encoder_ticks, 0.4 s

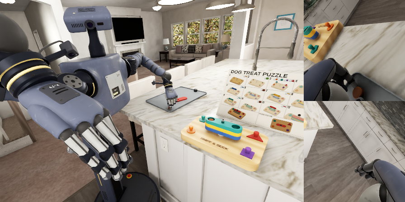R joints 45 124 -29 122 112 -58 15, 366 -439 1233, 0 0 -100, 100 0 0, 96, tips 15 -12 123, 21 106 124, 4 106 125, -13 107 122, -28 104 102. L joints 81 105 -111 131 102 -38 -51, 297 332 938, 0 0 -100, -50 87 0, 10, tips 15 -29 124, 15 -64 125, 6 -44 71, -10 -40 63, -22 -39 57. Torso joints 759. Base. Camera 540 -584 1409, -35 85 -40, 94 34 -9
2563,3461,1715,3441,3326,1389,2213,96,15,-12,123,21,106,124,4,106,125,-13,107,122,-28,104,102,2973,3245,786,3533,3211,1617,1468,10,15,-29,124,15,-64,125,6,-44,71,-10,-40,63,-22,-39,57,759,0,0,2048

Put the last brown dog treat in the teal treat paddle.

2560,3459,1717,3440,3325,1389,2214,96,15,-12,123,21,106,124,4,106,125,-13,107,122,-28,104,102,2987,3188,874,3572,3107,1593,1734,0,15,-32,123,15,-62,125,6,-44,69,-10,-41,62,-22,-40,56,759,0,0,2048
